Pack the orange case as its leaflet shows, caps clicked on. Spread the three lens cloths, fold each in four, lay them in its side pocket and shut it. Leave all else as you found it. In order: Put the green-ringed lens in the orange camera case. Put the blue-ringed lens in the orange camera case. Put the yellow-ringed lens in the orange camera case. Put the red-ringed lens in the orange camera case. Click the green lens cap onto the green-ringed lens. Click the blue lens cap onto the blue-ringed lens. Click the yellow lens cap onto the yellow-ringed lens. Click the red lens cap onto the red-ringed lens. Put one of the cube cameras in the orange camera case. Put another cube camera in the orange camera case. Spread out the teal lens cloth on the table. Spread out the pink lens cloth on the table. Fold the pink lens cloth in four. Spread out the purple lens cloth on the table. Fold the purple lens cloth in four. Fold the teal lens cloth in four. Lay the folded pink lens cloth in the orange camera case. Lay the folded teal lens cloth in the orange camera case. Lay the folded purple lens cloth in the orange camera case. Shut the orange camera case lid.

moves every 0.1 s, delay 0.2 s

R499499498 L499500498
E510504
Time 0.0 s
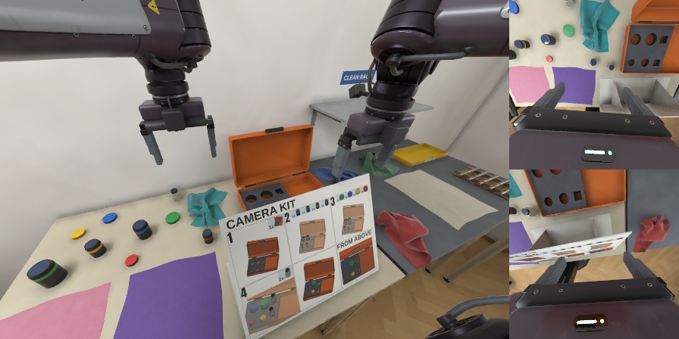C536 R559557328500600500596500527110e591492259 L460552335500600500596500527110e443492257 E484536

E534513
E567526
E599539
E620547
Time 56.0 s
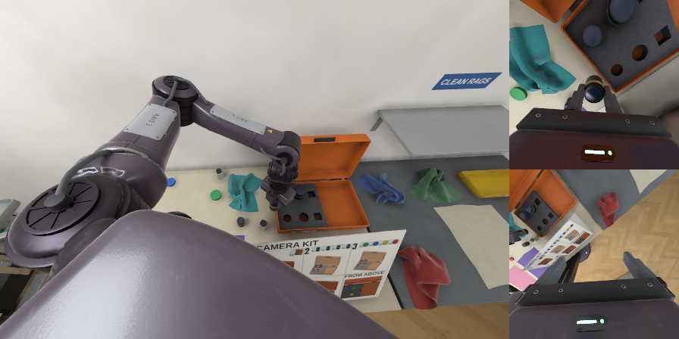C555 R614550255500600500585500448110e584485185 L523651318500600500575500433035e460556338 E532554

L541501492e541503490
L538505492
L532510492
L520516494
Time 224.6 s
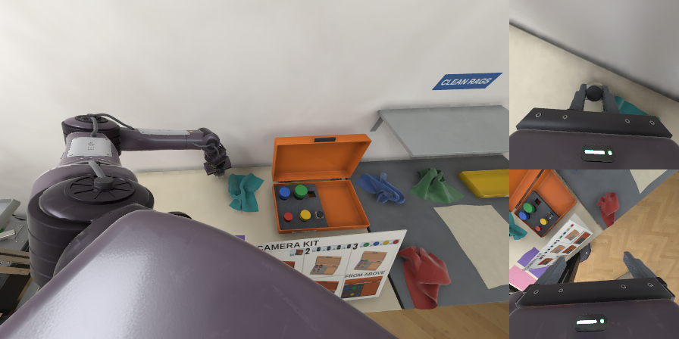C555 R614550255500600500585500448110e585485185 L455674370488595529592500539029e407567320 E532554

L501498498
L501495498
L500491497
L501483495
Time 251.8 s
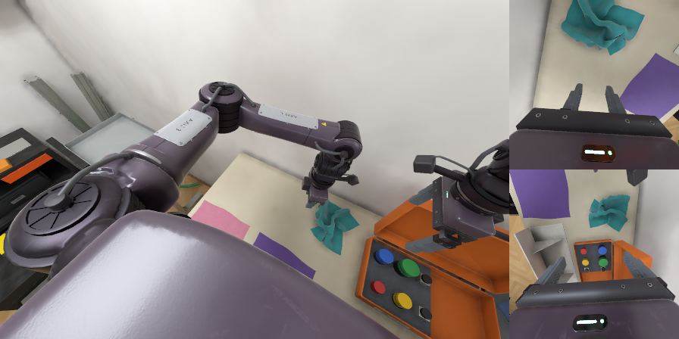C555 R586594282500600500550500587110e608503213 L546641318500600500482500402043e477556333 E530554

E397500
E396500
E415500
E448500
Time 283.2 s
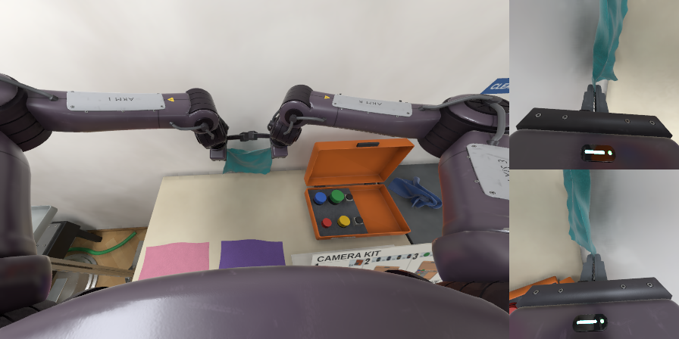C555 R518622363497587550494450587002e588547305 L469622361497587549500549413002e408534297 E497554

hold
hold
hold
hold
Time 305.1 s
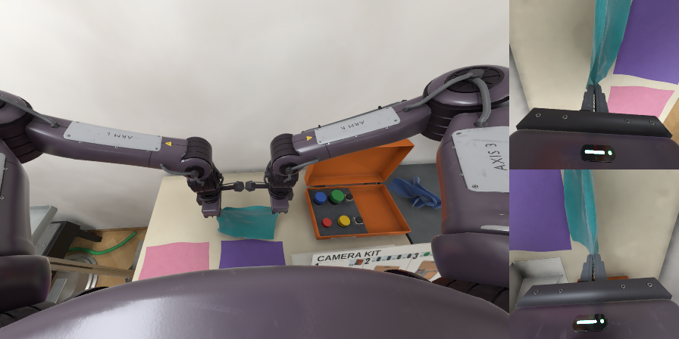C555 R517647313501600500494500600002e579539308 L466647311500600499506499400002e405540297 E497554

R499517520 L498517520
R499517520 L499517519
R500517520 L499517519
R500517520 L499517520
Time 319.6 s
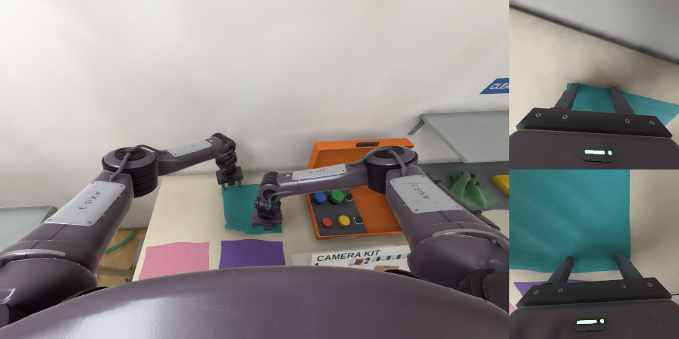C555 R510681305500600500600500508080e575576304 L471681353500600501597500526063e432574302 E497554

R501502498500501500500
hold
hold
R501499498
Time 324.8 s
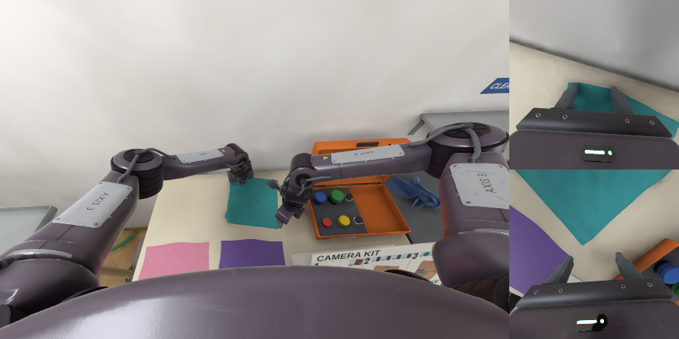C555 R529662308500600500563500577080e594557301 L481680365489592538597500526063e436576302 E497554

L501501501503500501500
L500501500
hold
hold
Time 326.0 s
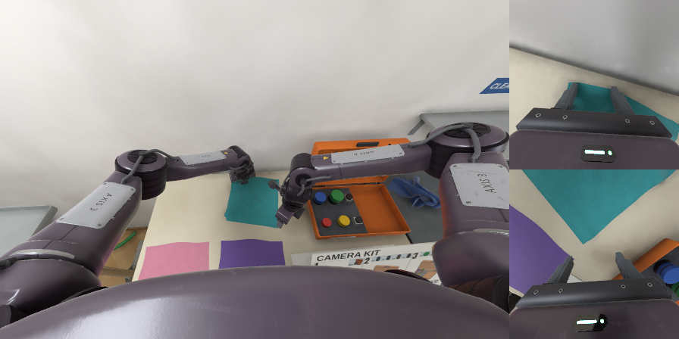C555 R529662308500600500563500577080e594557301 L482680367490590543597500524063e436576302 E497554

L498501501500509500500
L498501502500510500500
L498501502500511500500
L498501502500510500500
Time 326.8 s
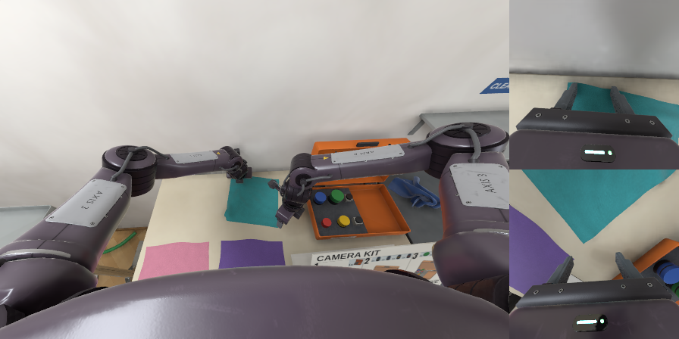C555 R529662308500600500563500577080e594557301 L482680369500590544600500499063e431573302 E497554

hold
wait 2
R499499500500499500465 L498498498500500500490
R499499500501499500500 L498493497500500500490
R498498501502497500500 L499486494500500500490
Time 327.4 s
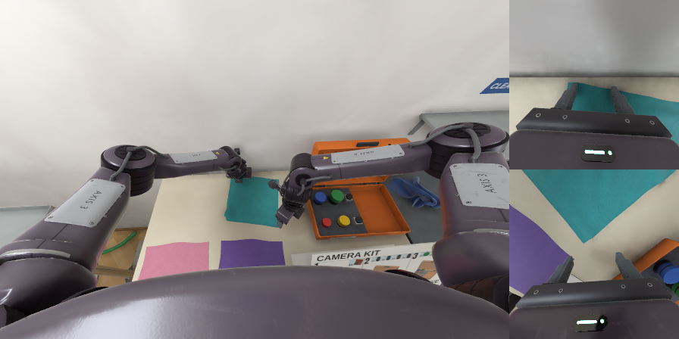C555 R529662308500600500563500578080e594557301 L482680369501590544600500497063e430573302 E497554

R498497501503496500500 L499480490500501500500
R497497502504494501500 L497482486501507502500
R497497503505492501500e501494501 L495486484501513504492
R496497504505492501500 L495490482501515505500
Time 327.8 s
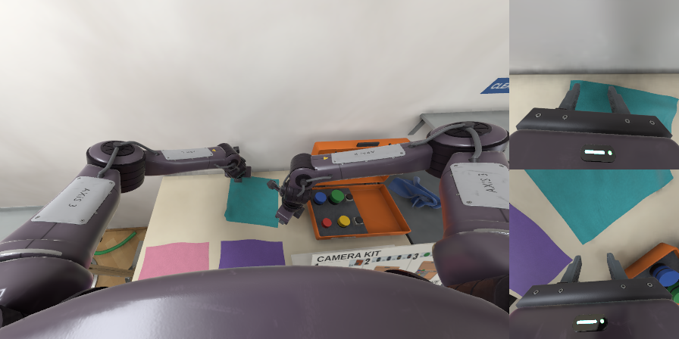C555 R529661309499600504558497581045e594557300 L481673365502589545600501493053e424569302 E497554

R496496504505492501500 L495492481501515505500e488485500
R496497504505492501500 L494493480502516505500e489484500
R497497504505493501500 L494492481502516505500
R497496504505493501500 L495492481501515505500
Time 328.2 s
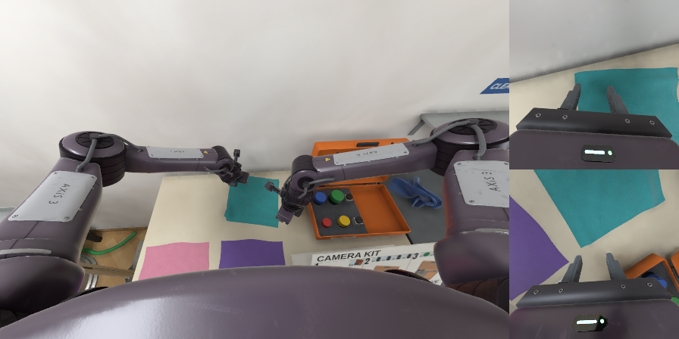C555 R527660311497599511547492588045e595555301 L479669357506589546595509469045e418562302 E497554

R496496503505492502500 L495492481501515505500
R497497504505492501500 L494493481502516505500
R497497504505492501500 L495493481502516505500
R496496503505492501500 L495492481501515505500e484497493
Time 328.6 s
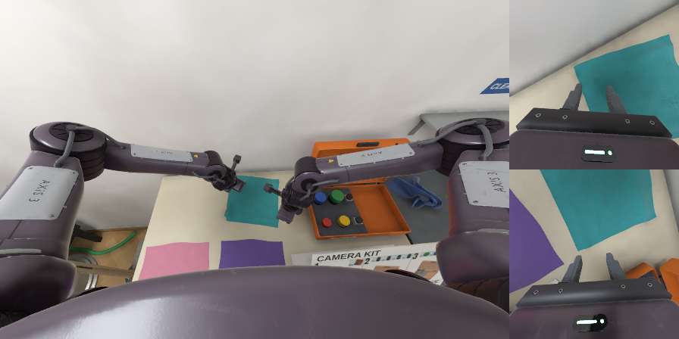C555 R526659314493598518537486592045e596554300 L477666349510588546584518448045e412556301 E497554

R496496503504492501500 L495492481501515505500e481503490
R496496504505492501500 L495493480502516505500e482501490
R496497503505492502500 L495492482502516505500e485496492
R496497503505492502500 L494492482502515505500e486495492
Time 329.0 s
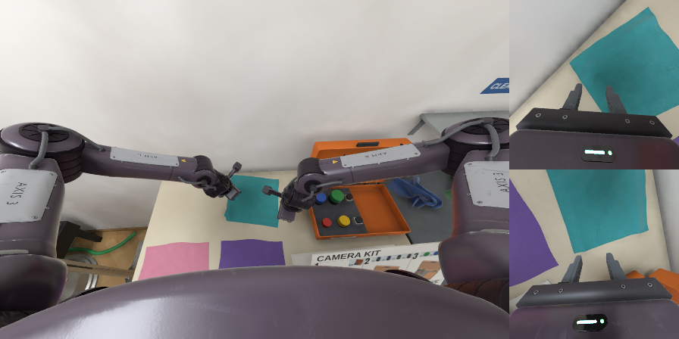C555 R525657316489596524525480595045e598553299 L475663341514588545567525430045e405555297 E497554

R497496503505493501500 L495493480501515505500e485499490
R497496504505493501500 L495493480501516505500e483501488
R496496504505492501500 L495493481502516505500e484503487
R496496503505492501500 L495493481502515505500e487500489
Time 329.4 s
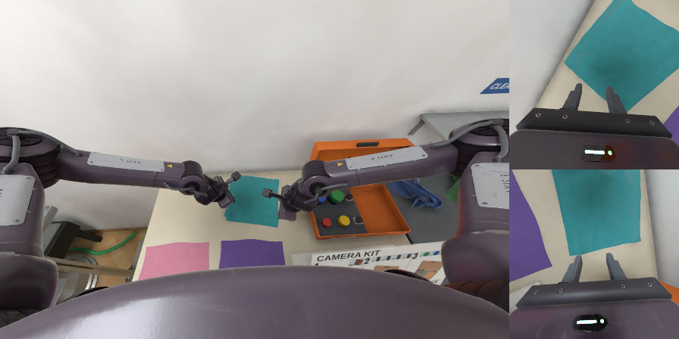C555 R523656318484594529515473595045e600553297 L472660333518588543546531417045e397554292 E497554

R497497503505492501500 L495492480502515505500e488498489
R497497503505492501500 L495492481502516505500e486498488
R496496503504492502500 L495493481501515505500e488498489
R497496502504494501500 L496494484501513504500
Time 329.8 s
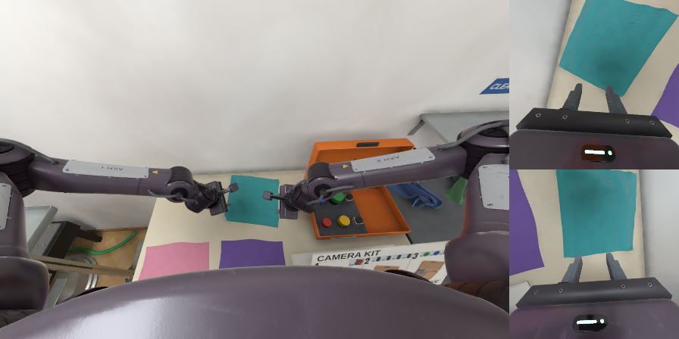C555 R521655320478592534503466594045e603552295 L470656325521589541522537410045e391553286 E497554

R498497502503495501500 L497495488501510503500e493498493
R498498501502497501500 L498497491501506502500e494503493
R499499500501498500500e502504498 L499498494500504502500e495506495
R500500499501499500500 L499499497500502501500e499503498
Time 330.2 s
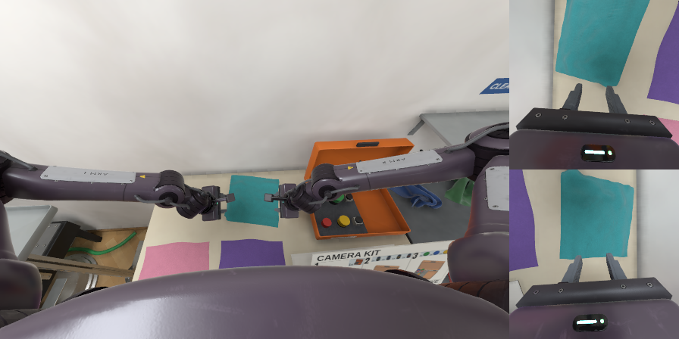C555 R520654321474590536496462592045e604552294 L469654319523589539506539408045e387553283 E497554

Le501501500
hold
R500499499 L500499499
E501500
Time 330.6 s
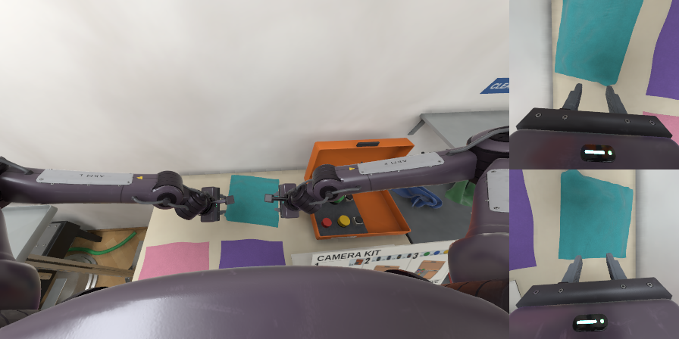C555 R520653321474589537495461592045e605553293 L468654319523589538504539408045e386554282 E497554

E514496
E539487
E571477
E601467
E627459
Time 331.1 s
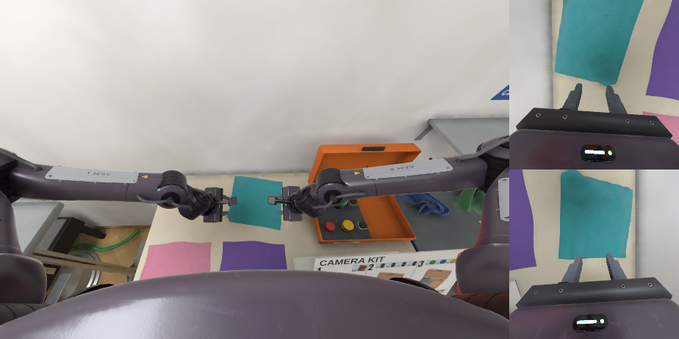C553 R529654318478589539504461592045e611553282 L477654321526589536495539408045e391554292 E503553

E644454
E653451
E652451
E641455
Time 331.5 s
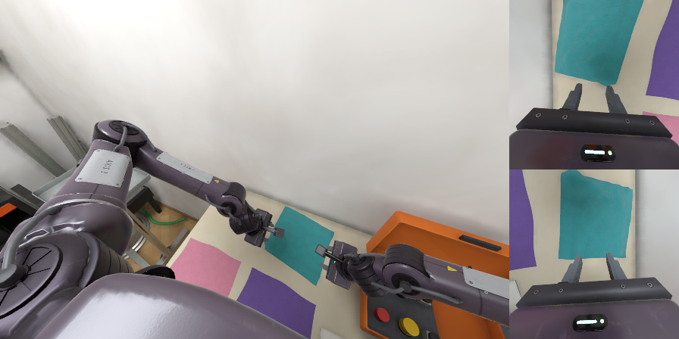C543 R570658286502589545552461576045e621557213 L528658316542589517447539424045e440558337 E534542

E620462
E591471
E557481
hold
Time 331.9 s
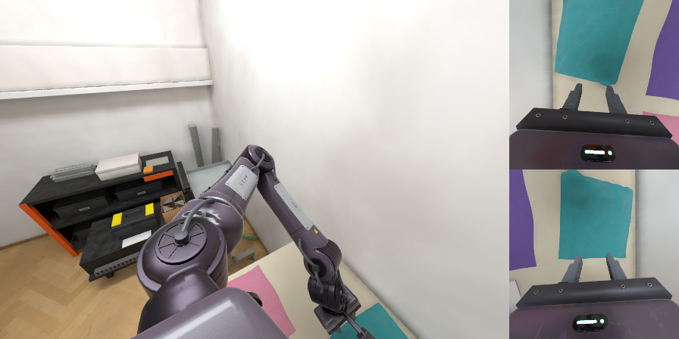C532 R590662234527589536586461533045e590561144 L572662282544589490414539468045e512562349 E569531

hold
hold
hold
hold
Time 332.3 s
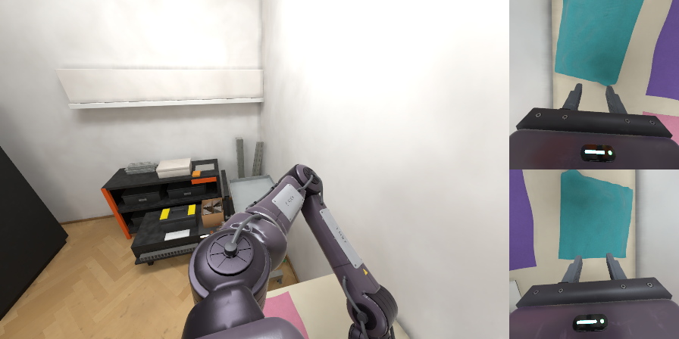C529 R591663220532589532590461520045e578562131 L579664270542589484410539480045e529563345 E577529

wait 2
E491504
E469513
E439525
E407538
E380549
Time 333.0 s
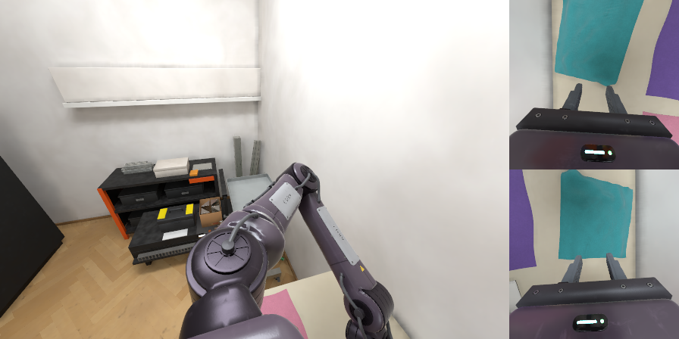C530 R591662227529589534588461527045e584562138 L576663276543589487412539474045e520563348 E573530

E360557
E350562
E350562
E360557
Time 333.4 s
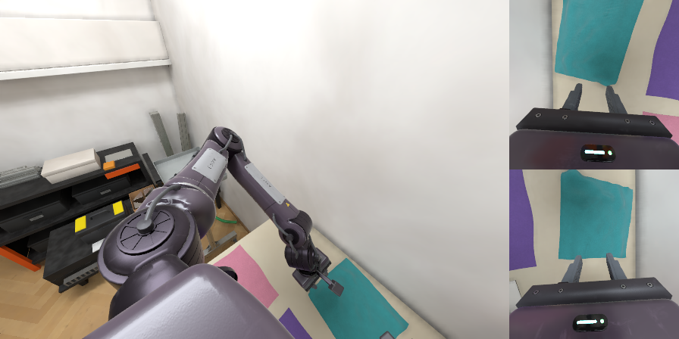C543 R578658275508589544563461567045e617557195 L540658311544589510437539433045e456558344 E543543

E380549
E408538
E442524
hold
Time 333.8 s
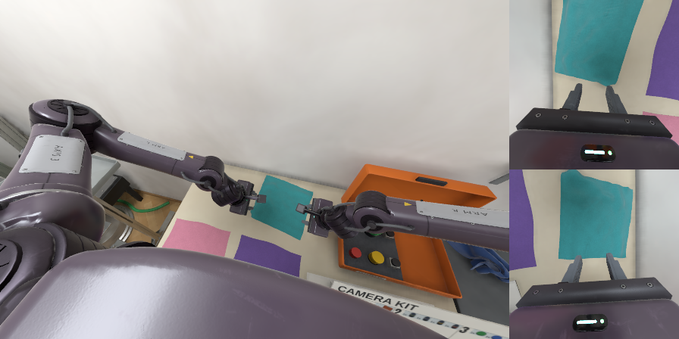C557 R537653316482589541514461591045e615552272 L486653324530589533486539409045e398553304 E509557

hold
hold
hold
hold
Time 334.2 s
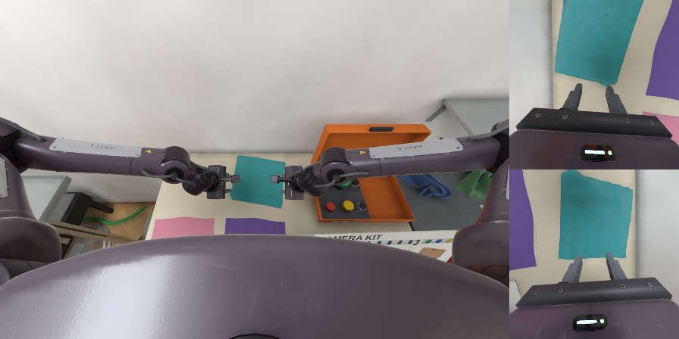C560 R525652322476589538500461592045e608551289 L473652322525589537499539408045e389552289 E500560

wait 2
B498502500
B493508500
B486516501
B479524501
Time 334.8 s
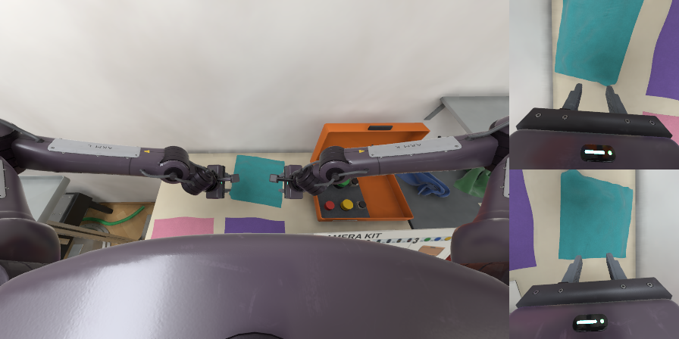C561 R524652321476589538500461592045e607551288 L473652322525590537499538408045e387552288 E500560

B473531502
B468536502
B464541502
B461545502
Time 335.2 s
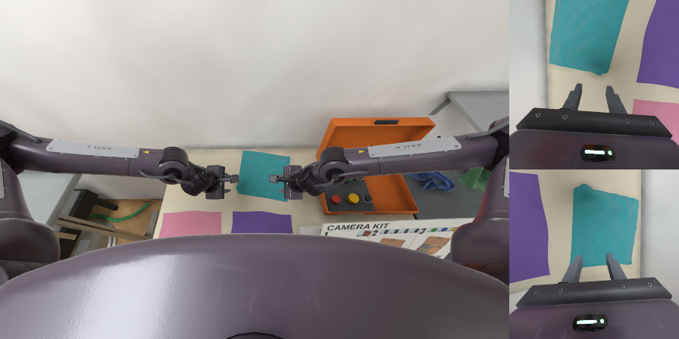C561 R524652321476589538500461592045e605551287 L472652321525589537499539408045e385552286 E500560

B459547502
B457549502
B457550503
B457549503
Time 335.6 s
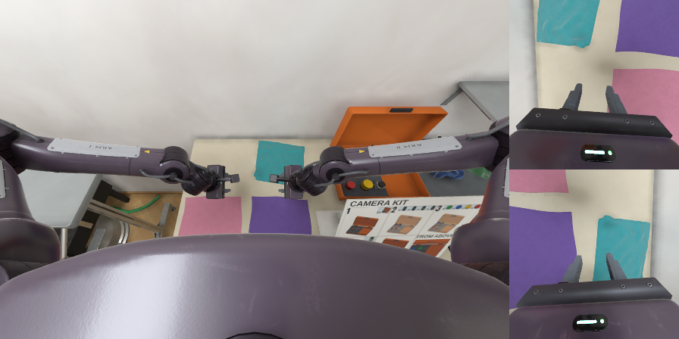C561 R525652321476589538500461592045e605551287 L473652322525589537499539408045e385552286 E500560

B458548502
B461545502
B464541502
B469536502
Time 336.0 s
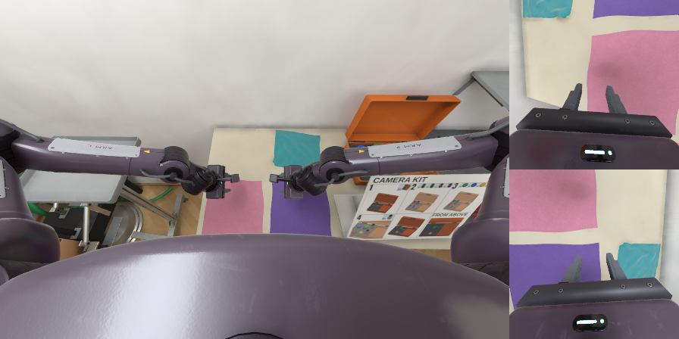C560 R525652322476589538500461592045e606551288 L473652322525589537499539408045e387552287 E500560

B473530501
B479524501
B485517501
B492510501
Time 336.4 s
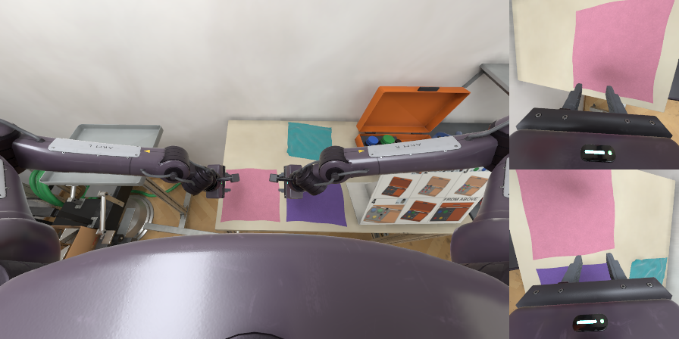C560 R525652322476589538500461592045e608551289 L473652322525589537500539408045e389552289 E500560

hold
hold
hold
hold
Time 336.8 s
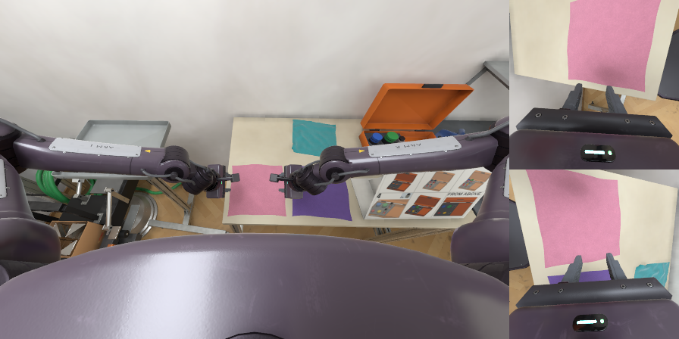C560 R525652322476589538500461592045e609551290 L473652323525589537500539408045e390552290 E500560

hold
hold
hold
hold
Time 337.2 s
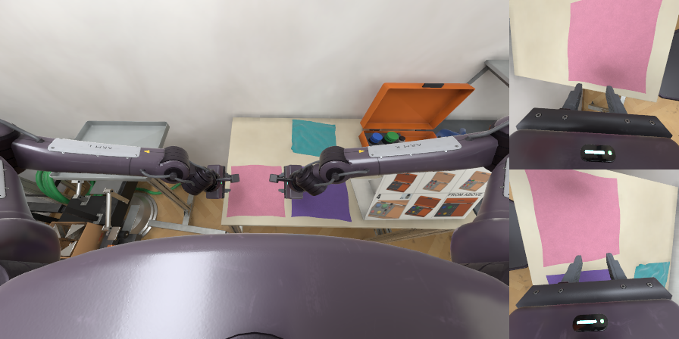C561 R525652322476589538500461592045e608551290 L473652322525589537499539408045e389552289 E500560

hold
hold
R500501499501500500510 L500501499501500500510
R500504498 L501504498
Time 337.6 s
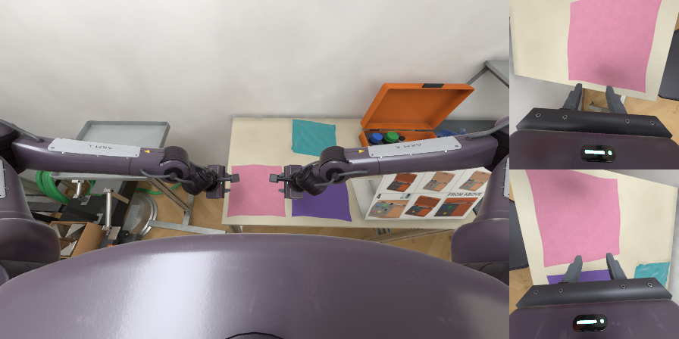C561 R525652322476589538500461592045e608551290 L473652322525589537499539408045e389552289 E500560

R500509498503500500500 L502509498503500500500
R499514499504500500500e500515498 L504514499505500500500
R498520499506500500500e501523495 L506519499506500500500e505520501
R498523499507500501500e501526493 L507523499507500500500e504525498
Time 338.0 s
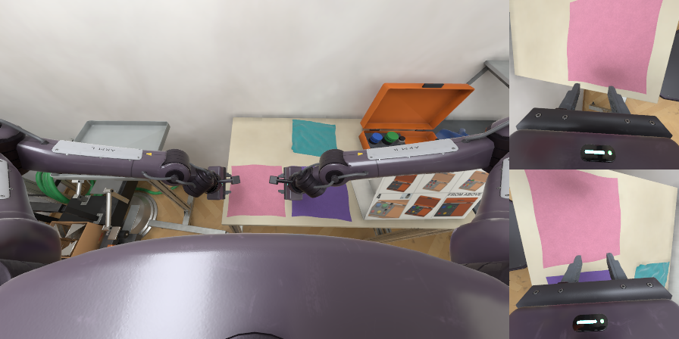C560 R525655321476588541500458591055e608554289 L474655322525588540499542409055e390555290 E500560

R499525498507501501500e500526493 L507524499507501500500e504527496
R499524497507501500500e498526493 L506524498507501500500e505528495
R499520497507500500500e498524493 L504520498507500499500e505523495
R499515499505500500500e498519493 L503515499505500499500e504519495
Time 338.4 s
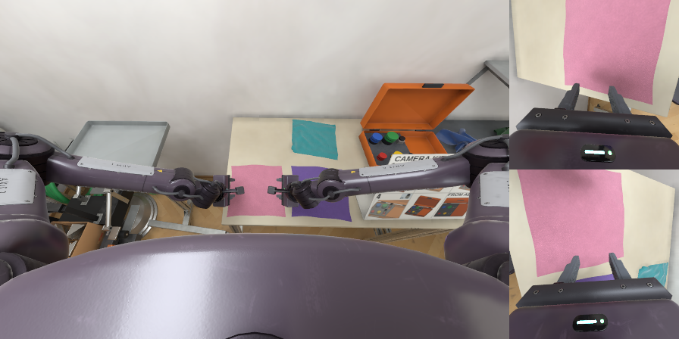C561 R524666321476584549501450586055e608566286 L477665322525584548499550414055e392567288 E500560

R500510499503500500500e499514495 L503510499503500500500e504513497
R499506499502500500500e499509496 L502506499502500500500
R500503499
hold
